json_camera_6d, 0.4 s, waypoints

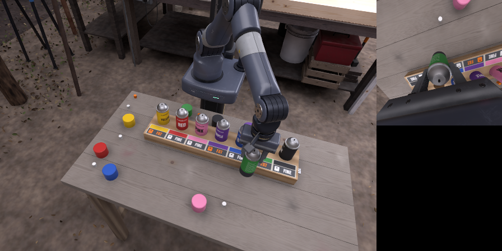R 215 103 792, -2 66 75, -93 -28 22, 51. Base. Camera 820, 2 -66 -75
{"arm": {"position": [0.215, 0.103, 0.792], "rotation": [-0.360, 0.697, -0.620, -0.933, -0.283, 0.223], "gripper": 0.051}, "base": [0.000, 0.000, 0.000]}

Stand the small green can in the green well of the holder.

{"arm": {"position": [0.302, 0.017, 0.864], "rotation": [-0.360, 0.699, -0.618, -0.933, -0.284, 0.222], "gripper": 0.042}, "base": [0.000, 0.000, 0.000]}
